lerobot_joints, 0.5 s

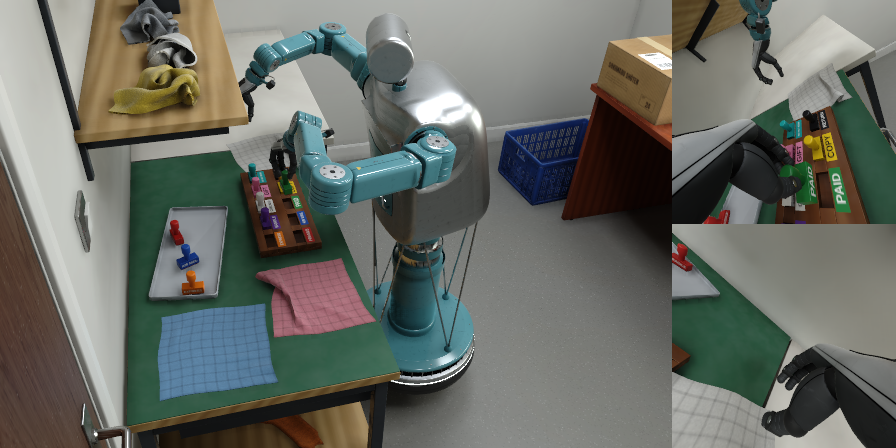R joints 128 82 -110 119 -111 65 -133, 511 -388 938, 0 0 -100, 100 -9 0, 44, tips 15 17 125, 22 76 125, 4 77 125. L joints 108 24 -89 121 71 -62 43, 423 -38 936, 1 0 -100, -51 86 0, 14, tips 16 -31 124, 21 -61 125, 4 -60 126. Torso joints 204. Base. Camera 660 1445 1901, -20 -77 -61, -97 25 1
{"right_j1.pos": 127.6, "right_j2.pos": 82.2, "right_j3.pos": -110.2, "right_j4.pos": 119.1, "right_j5.pos": -111.1, "right_j6.pos": 65.4, "right_j7.pos": -133.0, "right_grip.pos": 46, "right_thumb_x.pos": 14.9, "right_thumb_y.pos": 17.4, "right_thumb_z.pos": 124.5, "right_index_x.pos": 21.7, "right_index_y.pos": 75.8, "right_index_z.pos": 125.3, "right_middle_x.pos": 3.8, "right_middle_y.pos": 76.5, "right_middle_z.pos": 125.2, "left_j1.pos": 107.6, "left_j2.pos": 24.4, "left_j3.pos": -88.7, "left_j4.pos": 120.8, "left_j5.pos": 70.9, "left_j6.pos": -61.9, "left_j7.pos": 42.9, "left_grip.pos": 15, "left_thumb_x.pos": 16.0, "left_thumb_y.pos": -31.1, "left_thumb_z.pos": 124.3, "left_index_x.pos": 20.7, "left_index_y.pos": -60.7, "left_index_z.pos": 125.4, "left_middle_x.pos": 3.6, "left_middle_y.pos": -60.1, "left_middle_z.pos": 125.7, "t1.pos": 203.9, "forward.pos": 0.0, "left.pos": 0.0, "turn_left.pos": 0.0}

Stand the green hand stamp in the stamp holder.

{"right_j1.pos": 127.5, "right_j2.pos": 82.1, "right_j3.pos": -110.3, "right_j4.pos": 119.1, "right_j5.pos": -111.2, "right_j6.pos": 65.3, "right_j7.pos": -133.0, "right_grip.pos": 46, "right_thumb_x.pos": 15.0, "right_thumb_y.pos": 17.6, "right_thumb_z.pos": 124.2, "right_index_x.pos": 21.7, "right_index_y.pos": 76.0, "right_index_z.pos": 125.3, "right_middle_x.pos": 3.8, "right_middle_y.pos": 76.9, "right_middle_z.pos": 125.1, "left_j1.pos": 103.2, "left_j2.pos": 23.8, "left_j3.pos": -92.2, "left_j4.pos": 121.3, "left_j5.pos": 64.4, "left_j6.pos": -59.4, "left_j7.pos": 43.5, "left_grip.pos": 0, "left_thumb_x.pos": 15.0, "left_thumb_y.pos": -45.2, "left_thumb_z.pos": 120.4, "left_index_x.pos": 20.4, "left_index_y.pos": -53.4, "left_index_z.pos": 122.4, "left_middle_x.pos": 4.2, "left_middle_y.pos": -53.3, "left_middle_z.pos": 122.7, "t1.pos": 204.3, "forward.pos": 0.0, "left.pos": 0.0, "turn_left.pos": 0.0}
